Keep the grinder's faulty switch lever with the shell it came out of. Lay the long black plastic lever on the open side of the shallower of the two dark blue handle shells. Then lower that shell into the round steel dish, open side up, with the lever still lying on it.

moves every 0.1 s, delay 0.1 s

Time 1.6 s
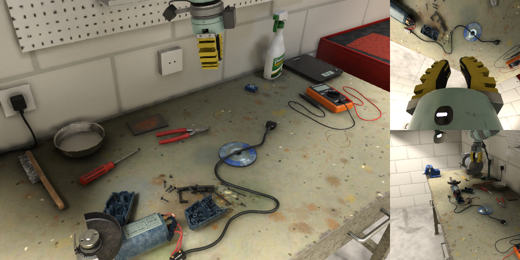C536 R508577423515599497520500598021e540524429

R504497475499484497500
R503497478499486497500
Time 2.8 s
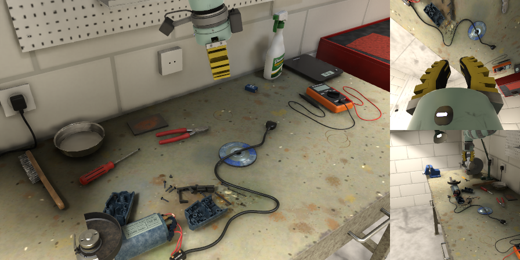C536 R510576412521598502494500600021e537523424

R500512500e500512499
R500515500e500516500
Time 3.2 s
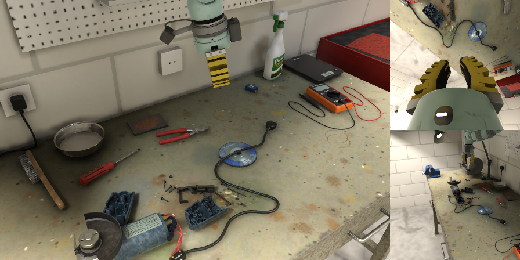C536 R510583412521598502494500600021e537529424

R500523500e500521501
R500520500e501519500
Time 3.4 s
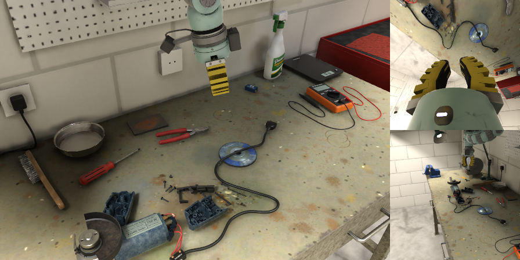C536 R510588412521598502494500600021e537534424

R500520500e501520500
R500522500e500521500
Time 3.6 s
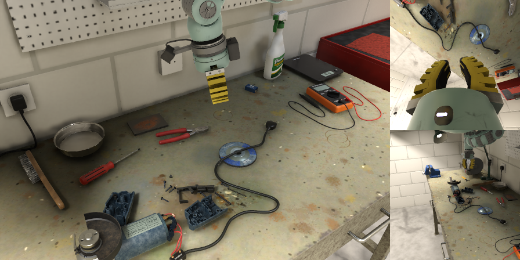C536 R510592412521598501494500600021e537539424

R500522500e500521500
R500521500e501521500
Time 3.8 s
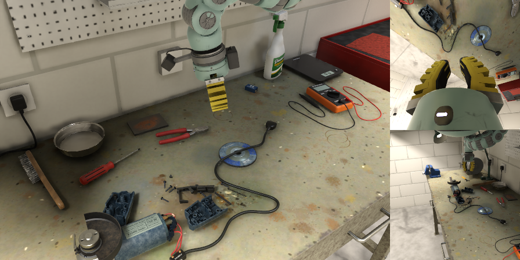C536 R510598412521598501494500600021e537543424

R500521500e501522500
R500521500e501522500
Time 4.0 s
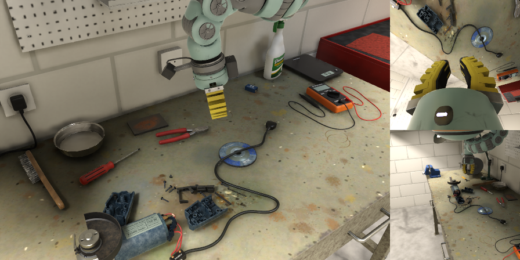C536 R510602412521598501494500600021e537548424

R500522500e500522500
R500522500e500522501
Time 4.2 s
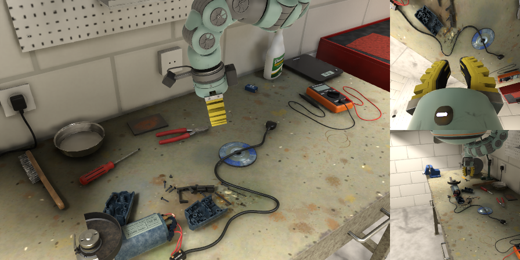C536 R510606412521598502494500600021e537553424

R500521500e500520501
R500518500e501518500
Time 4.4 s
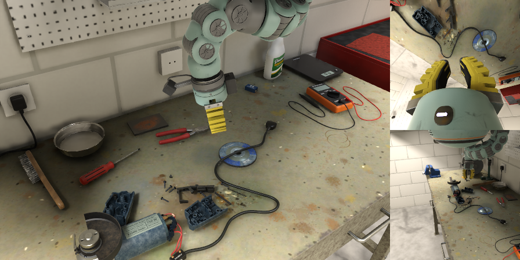C536 R510611412521598502494500600021e537558424

R500519500e501519500
R500520500e501520500
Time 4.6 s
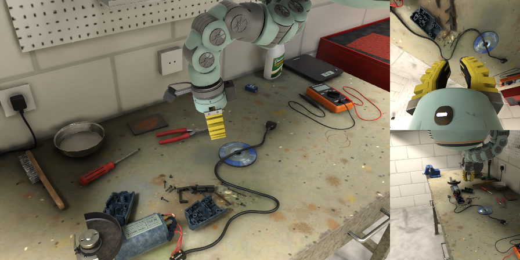C536 R510616412521598501494500600021e537562424

R500521500e500520500
R500520500e501520500
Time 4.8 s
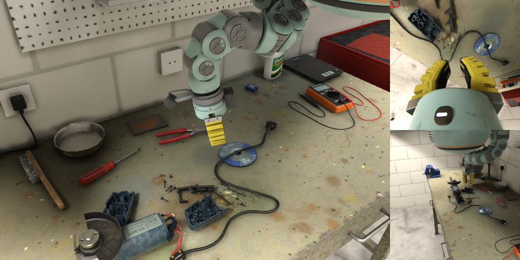C536 R510620412521598501494500600021e537566424

R500520500e501521500
R500521500e501521500
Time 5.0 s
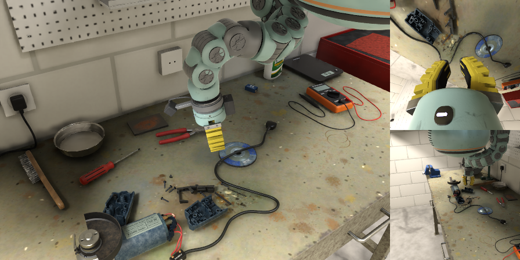C536 R510624412521598501494500600021e537571424

R500521500e500521500
R500522500e500521501
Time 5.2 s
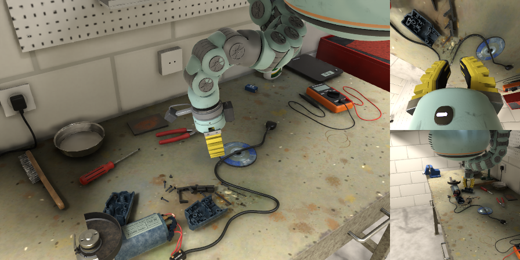C536 R510629412521598502494500600021e537576424

R500520500e500519500
R500519500e500519500
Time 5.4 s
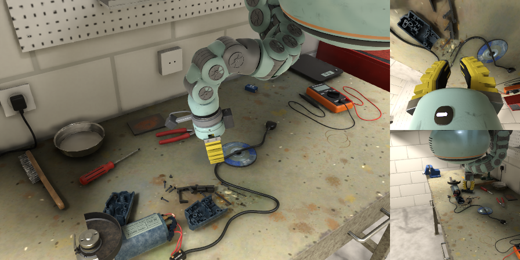C536 R510635412521598502494500600021e537580424

R500519500e501519500
R500520500e501520500
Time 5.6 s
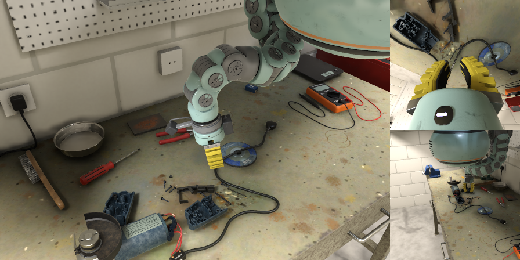C536 R510638412521598502494500600021e537584424

R500520500e500521500
R500521500e500521500
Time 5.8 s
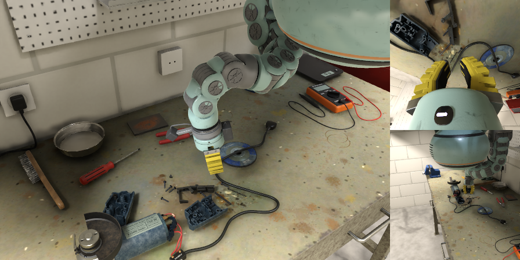C536 R510642412521598502494500600021e537589424

R500520500e501520500
R500516500e501519499
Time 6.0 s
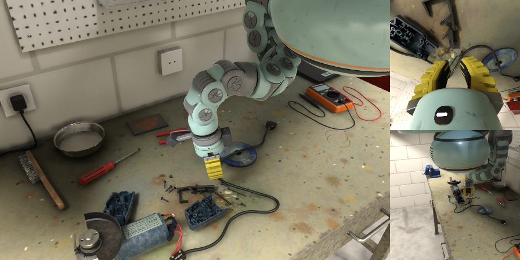C536 R510648412521598502494500600021e537593424

R500512500e501515499
R500508500e500510500
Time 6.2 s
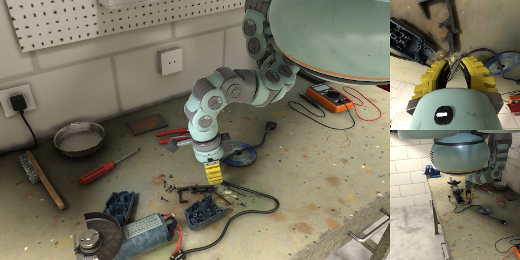C536 R510650412521598502495500600021e537597424

R499505500e500504500
hold
